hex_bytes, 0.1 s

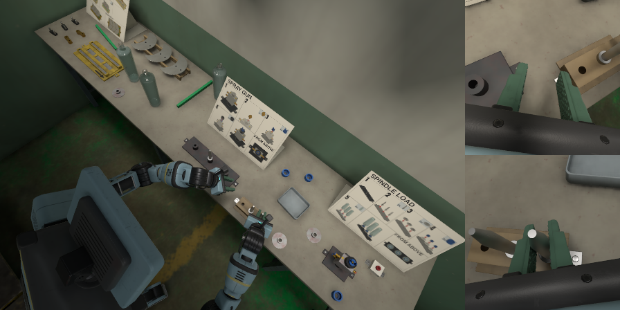R 216 1116 246, 32 66 68, 90 1 -43, 15. L 73 1086 370, 69 71 10, 15 -1 -99, 36. Base. Camera 1190, 6 90 44, 100 -7 0

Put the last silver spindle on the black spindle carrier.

85081E77F800800800FFF8218867E7800800800ABF800800800
